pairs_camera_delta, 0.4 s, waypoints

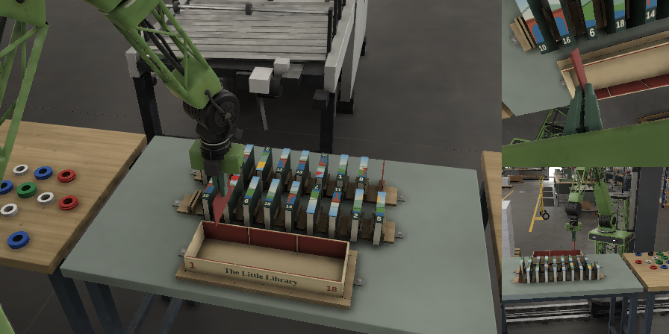R -67 67 1188, 5 79 61, 96 12 -24, 2. Base. Camera 933, -6 -79 -61

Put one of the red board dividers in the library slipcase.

position x=+38 y=+49 z=-37 rotation rx=-0.2 ry=+0.1 rz=-0.1 grip=-2 | base forward=+0 left=+0 turn_left=+0.0
